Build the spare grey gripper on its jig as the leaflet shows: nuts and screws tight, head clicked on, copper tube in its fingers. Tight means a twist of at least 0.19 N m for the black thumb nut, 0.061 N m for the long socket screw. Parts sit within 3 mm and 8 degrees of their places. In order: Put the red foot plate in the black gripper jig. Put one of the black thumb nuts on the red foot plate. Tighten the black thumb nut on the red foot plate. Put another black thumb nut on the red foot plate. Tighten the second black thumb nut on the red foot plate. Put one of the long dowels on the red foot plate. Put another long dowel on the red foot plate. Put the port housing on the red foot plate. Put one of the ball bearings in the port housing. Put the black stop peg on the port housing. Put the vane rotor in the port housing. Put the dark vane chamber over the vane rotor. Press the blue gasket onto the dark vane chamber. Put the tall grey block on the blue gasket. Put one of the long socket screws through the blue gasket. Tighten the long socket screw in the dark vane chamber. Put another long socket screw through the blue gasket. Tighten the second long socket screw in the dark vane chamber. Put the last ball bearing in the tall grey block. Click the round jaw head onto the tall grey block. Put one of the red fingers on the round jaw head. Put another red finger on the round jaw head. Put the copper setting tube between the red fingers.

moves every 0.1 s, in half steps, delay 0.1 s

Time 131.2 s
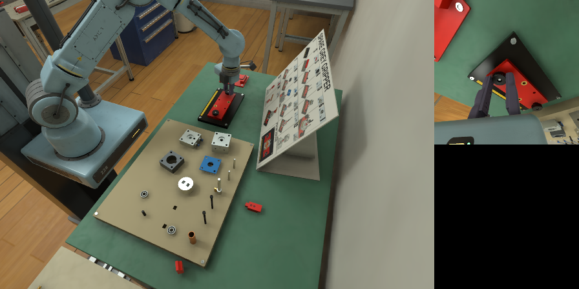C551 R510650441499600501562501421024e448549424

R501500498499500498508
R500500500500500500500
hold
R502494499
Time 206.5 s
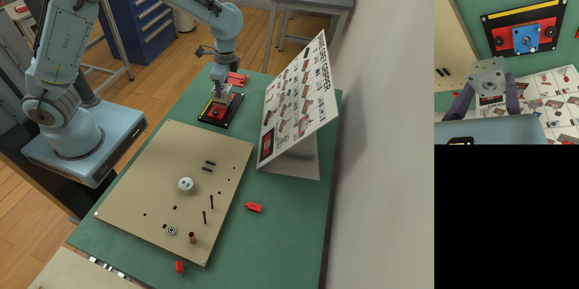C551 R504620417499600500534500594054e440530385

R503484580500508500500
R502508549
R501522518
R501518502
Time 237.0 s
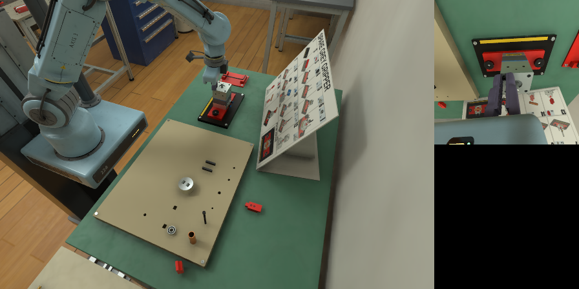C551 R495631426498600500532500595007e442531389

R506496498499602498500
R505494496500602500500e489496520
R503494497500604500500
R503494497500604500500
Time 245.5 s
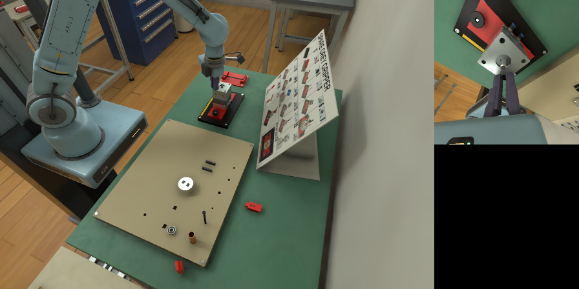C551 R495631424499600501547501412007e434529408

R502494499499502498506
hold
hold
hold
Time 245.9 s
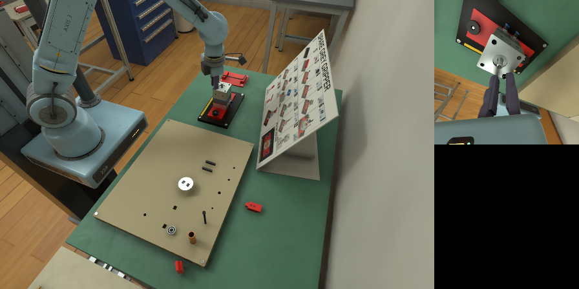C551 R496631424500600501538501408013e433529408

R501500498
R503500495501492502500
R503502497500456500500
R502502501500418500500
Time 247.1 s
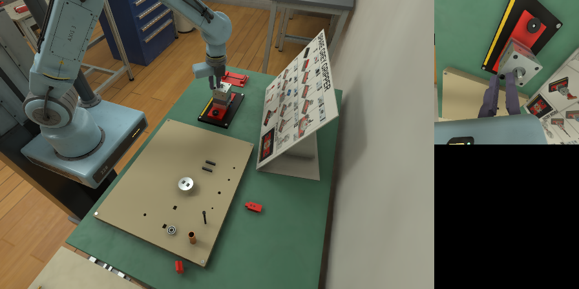C551 R497631426499600501591500541013e439530396

R497500505500398500500
R495500504500398500500e511506467
R494500502500398500500
R494502502500398500500
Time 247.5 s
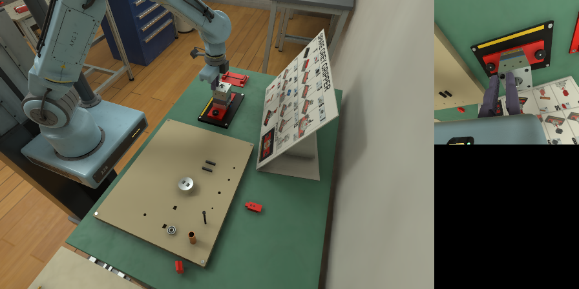C551 R496631427499600500535500594013e441531390

R494502502500400500500
R494500500500398500500
R495500497500398500500
R495500497500400500500
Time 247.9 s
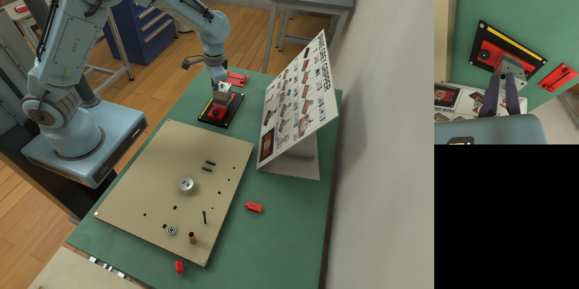C551 R495631427499600500458500591013e443533384

R495500497500400500500
R496500495500400500500e513512465
R498502494500396500500
R500502494500398500500
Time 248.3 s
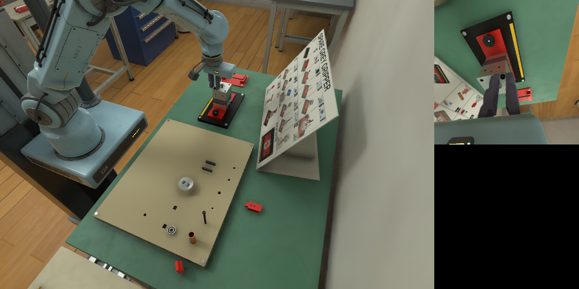C551 R494631426500600500407500536013e445535378

R499500496500398500500
R500500494501400502500
R503502495501400502500
R503502497502400499500
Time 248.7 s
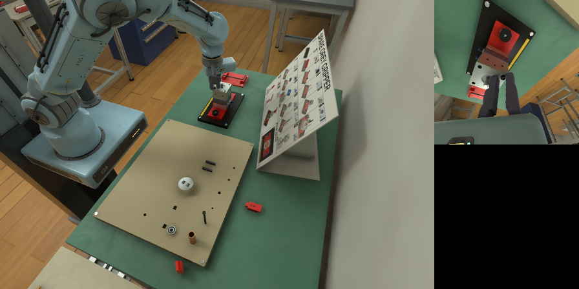C551 R494631424500600500408500460013e448538372

R504500499502402499500
R504500499500412500500e516520476
R504500501500442500500
R502500499500474500500
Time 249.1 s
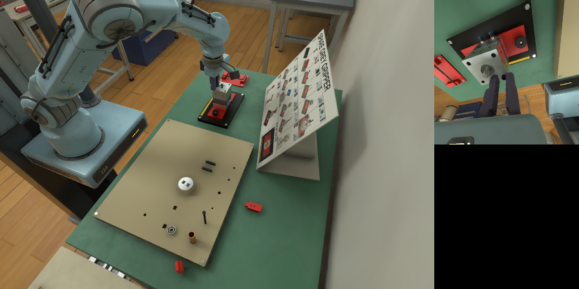C551 R495631424500600500455500411013e451541366

R500500500500492500500
hold
hold
R500500500500500500487
hold
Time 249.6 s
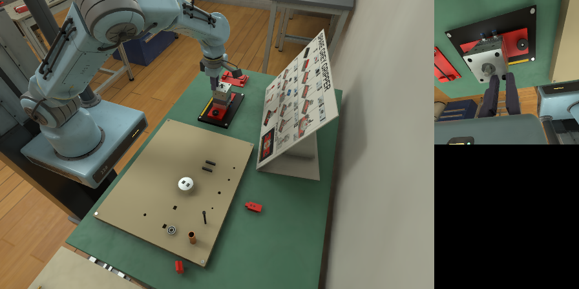C551 R495631424500600501461501408013e452542365

hold
hold
hold
hold
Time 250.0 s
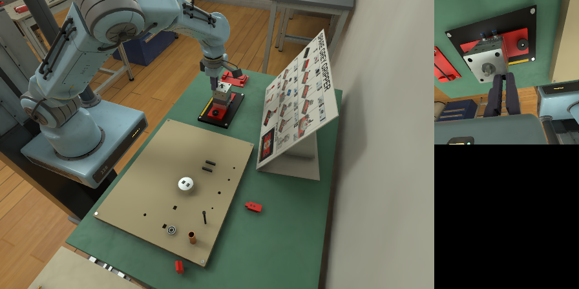C551 R495631424500600501461501408007e452542365

R500500500500524500500
R499500502500564500500
R499500502500588500500
R499500502500596500500
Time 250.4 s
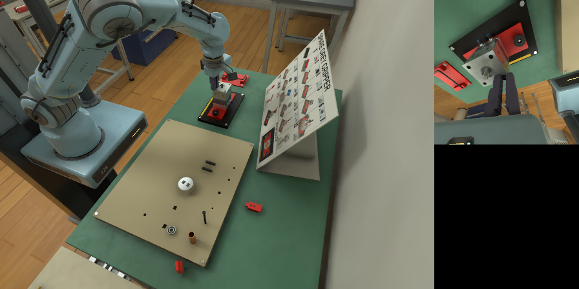C551 R495631424500600501434500425007e451541367

R499500502500600500500
R501500504498598501500e488488524
R501498504498598501500
R501498504498600501500
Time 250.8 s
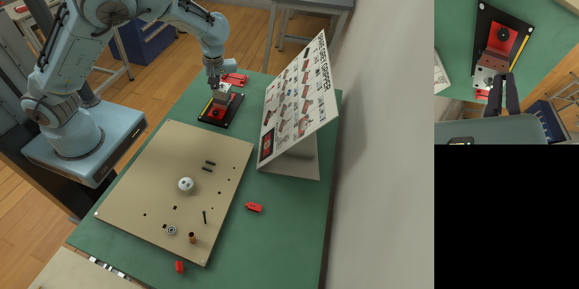C551 R494631425499600501400499491007e448538372

R503498503498598499500
R503498503499600498500
R503498503499598498500
R503498503500598500500e492490523
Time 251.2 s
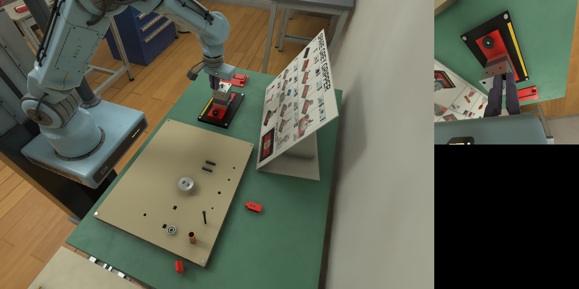C551 R494631426500600500421499562007e445535379

R504498501500598500500
R504496501500598500500
R504496501498598501500
R504496501498598501500
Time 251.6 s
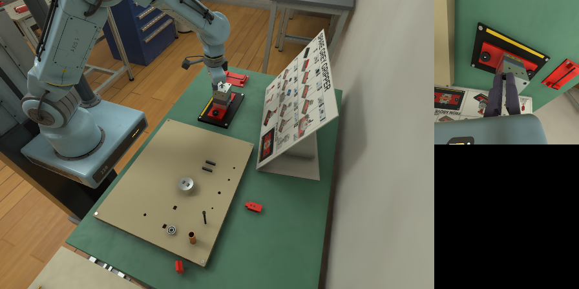C551 R495631426499600500485499599007e443532384

R504496499500596500500
R504496499500600500500
R504496499500600500500
R504496499500598500500e489496520
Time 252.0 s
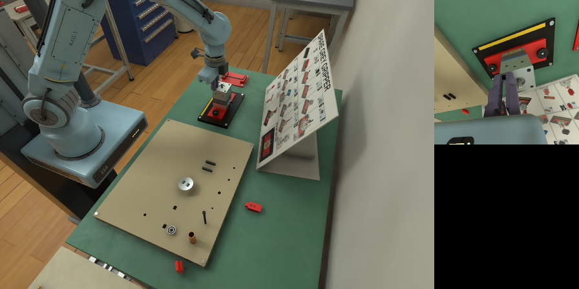C551 R496631426499600500557501582007e441531391

R504494499500598500500
R504494499500600500500
R501494498499598498500
R501494498501600498500
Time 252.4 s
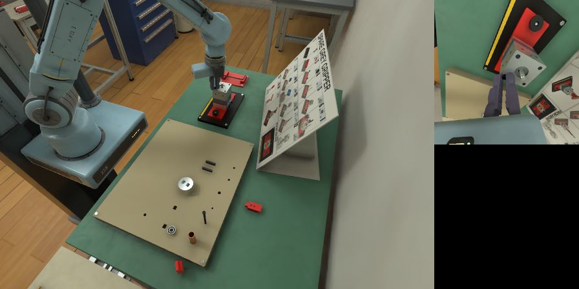C551 R496631425498600500598501521007e439530396

R502494499502600499500
R501496498500600500500
R501496498500598500500
R501496498502598499500e489496520
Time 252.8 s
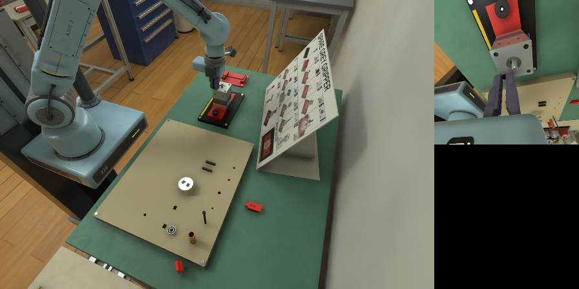C551 R496631425499600501585501448007e436529402

R499496498500594500500
R499496496499592498500
R499496498499574498500
R499496498500540500500e490500522
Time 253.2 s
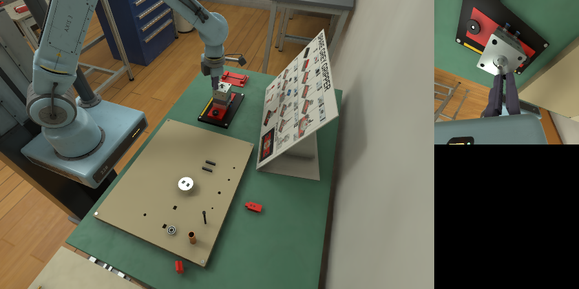C551 R495631424500600501532501405007e434529408

R499496498500514500500
hold
hold
R500496500500500500514
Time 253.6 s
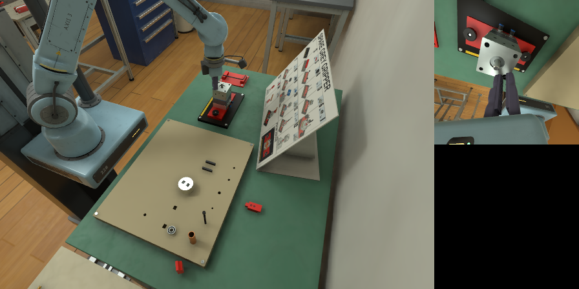C551 R495631424500600501521501402007e432529411

R500496500500500500506
hold
R500502500
R499500498
R502484493500498500500
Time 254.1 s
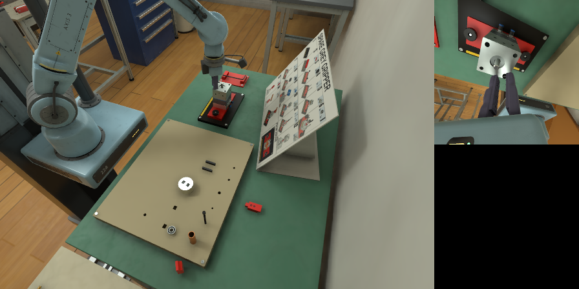C551 R496631424500600501521501402013e432529411

R507468481500490500500
R518468449500466500500
R530476418500444500503
R535482406498436501500
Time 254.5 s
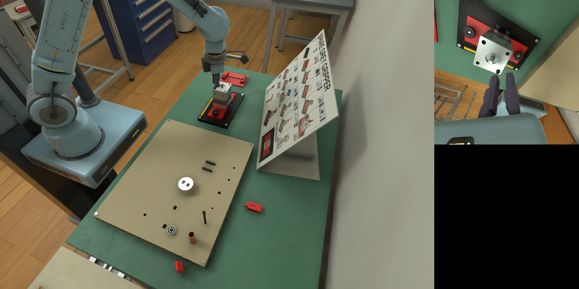C551 R498625419500600501533501406013e431527406

R537480406498434501500
R537482406500432500500
R536482404500432500500
R532482403498432501500
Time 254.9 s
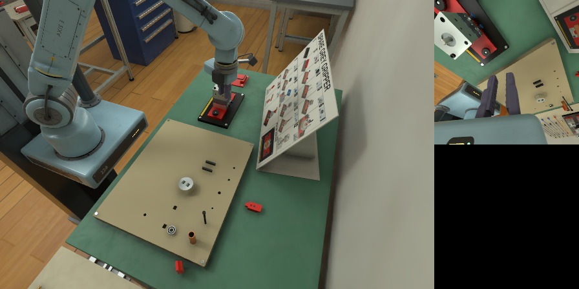C551 R506621398500600501574501433016e436528393

R526482405498432501500
R516482406500432500500
R508482408500434500500
R502480408498432501500
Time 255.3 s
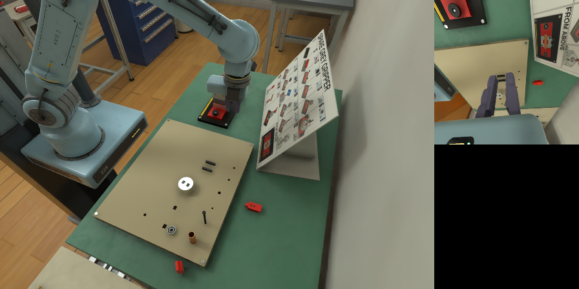C551 R511617377500600501598501478016e438529381

R496482409498434501500
R487482408500434500500
R479482408500434500500
R471482410500434500500
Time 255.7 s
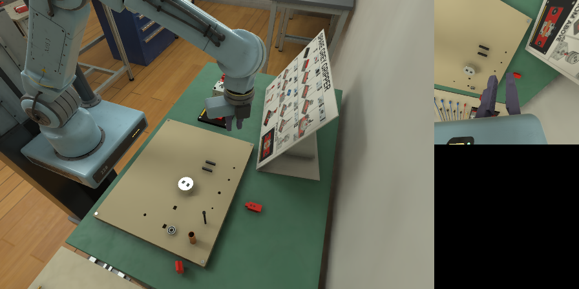C551 R510613356500600501596500529016e437529368

R465482412500432500500
R458482408500432500500
R454482409498434501500
R455484411498432501500
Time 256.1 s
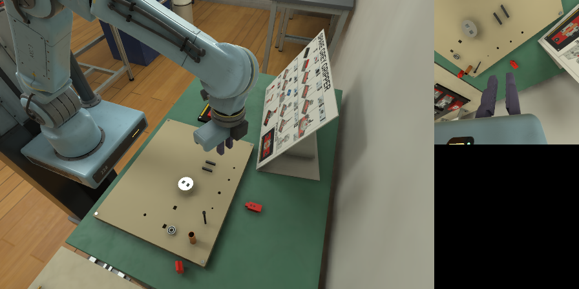C551 R503609336500600501569500572016e430527358

R458488416501434502500
R463504425501438502500
R470526440500446500500
R478552461500468500500
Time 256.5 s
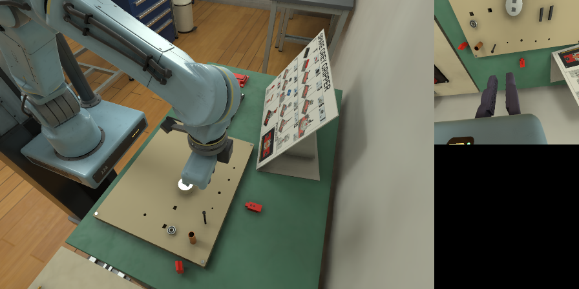C551 R494607318499600501526500596016e424527348

R486570475e507520467
R495580489
R499578496
R500558500
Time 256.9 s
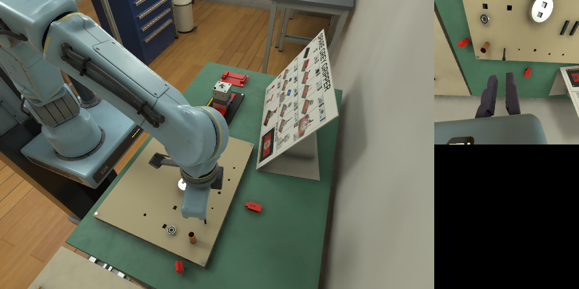C551 R491621312499600501512499599016e426531341

R500540500
R500522500
hold
hold
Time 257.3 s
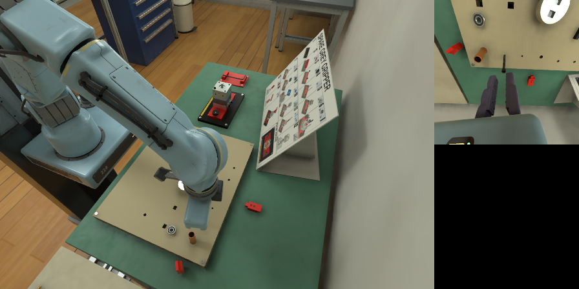C551 R491631311499600501513499599016e429535338

R500500500
hold
hold
R498512501
R498522501
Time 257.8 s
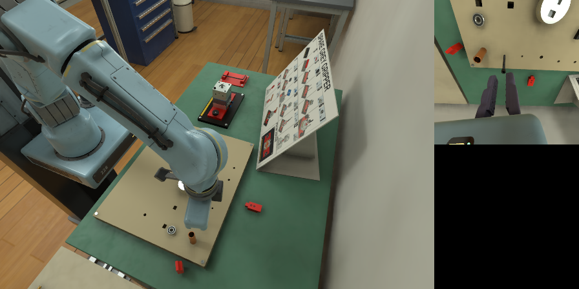C551 R491631312499600501513500599016e429535338

R499522498500498500500
R499514496
R499508498
R500504500
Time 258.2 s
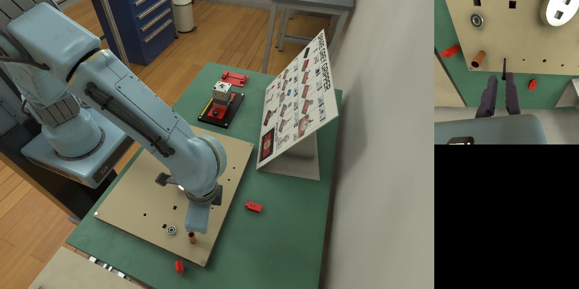C551 R490635311499600501512499599016e430536337

hold
hold
R500500500500500500484
hold
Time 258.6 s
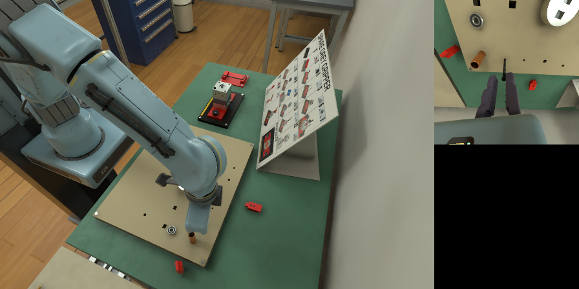C551 R490636311499600501512499599016e430536337

hold
hold
hold
hold
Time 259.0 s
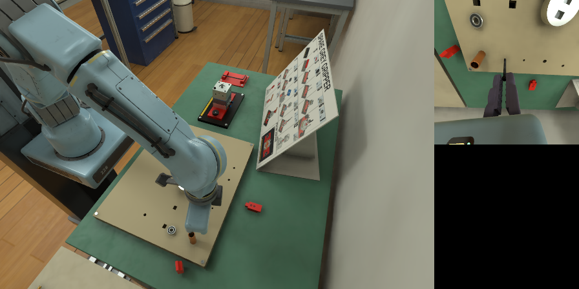C551 R490636311499600501512499599007e430536337

R500470500
R501440504500498500500
R502428520500486500500
R506436542500472500500
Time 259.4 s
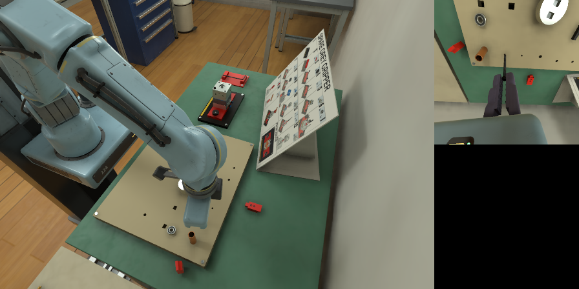C551 R490627312499600500510500600007e428534339

R512456567500454500500
R515474585500442500500
R517486591500436500500
R515486594500434500500
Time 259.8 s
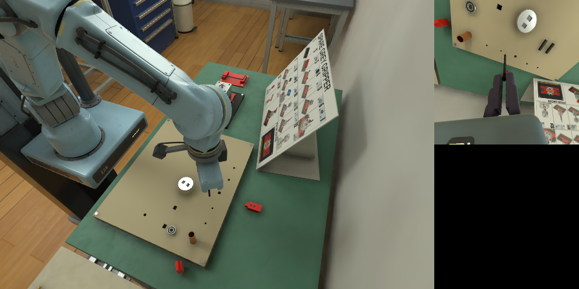C551 R493619328499600500473500596007e424528346

R513486592500436500500
R513486592500436500500
R515486592500436500500
R515486594501436502500
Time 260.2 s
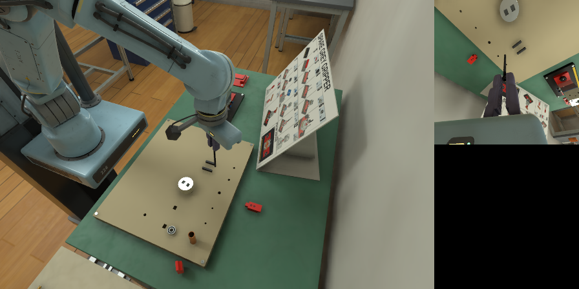C551 R496615348500600499430500571007e424526352

R515486594501436502500
R515486592502436499500
R515488594502436499500e514504512
R515488594500436500500e520508513
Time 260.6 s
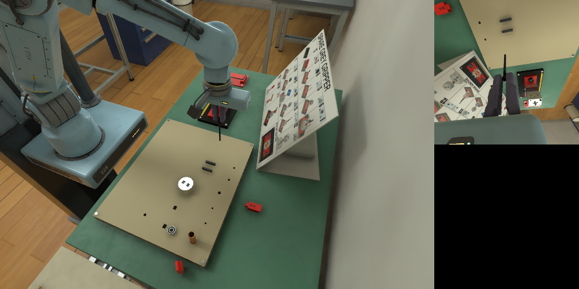C551 R499612369500600500404500529007e426525357

R515486594500436500500
R515484594502438499500
R515486592502436499500
R515488592500436500500
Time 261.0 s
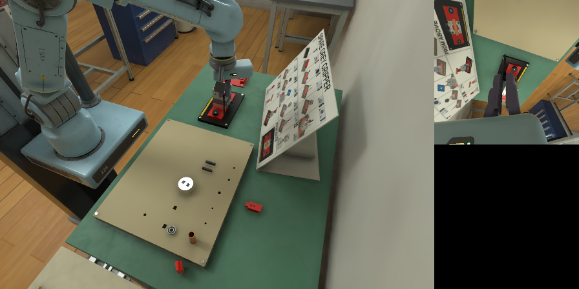C551 R502609390500600500402500480007e431527361

R515486594500436500500
R516486595500436500500
R515486594500436500500
R513488592502436499500
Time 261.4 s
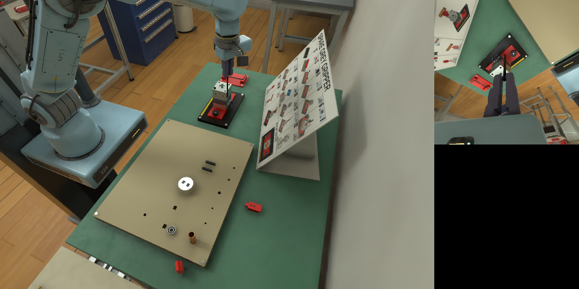C551 R506606410500600500424500435007e439531367

R513490586502438499500
R512494576500444500500
R509508550500466500500
R503518524500486500500
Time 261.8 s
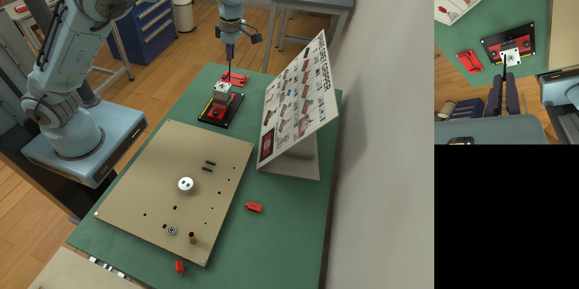C551 R508604428500600501458501409007e446536375

R502516506
hold
R500502500
hold
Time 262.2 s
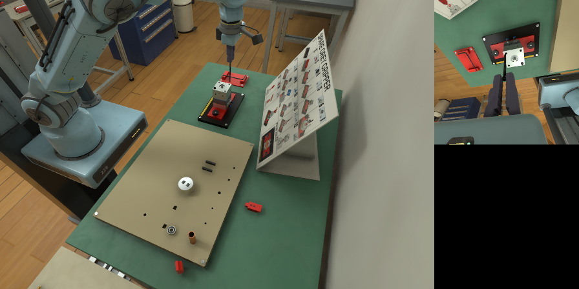C551 R508607430500600501461501408007e449538377

hold
R500506500
R499514498498500501500
R498516499
R496512501
R499508502
